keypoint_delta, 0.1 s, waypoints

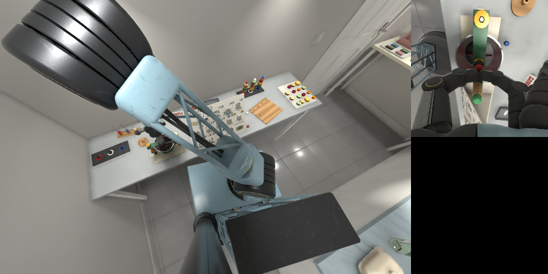R -285 783 393, 0 100 0, -40 0 91, 0, tips 0 -13 159, 30 125 157, 0 8 160, -30 122 160. Base. Camera 983, 0 89 45, 100 0 0

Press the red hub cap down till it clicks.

R500508500501499496497499504t500502498i500497503m500496498 B500500500
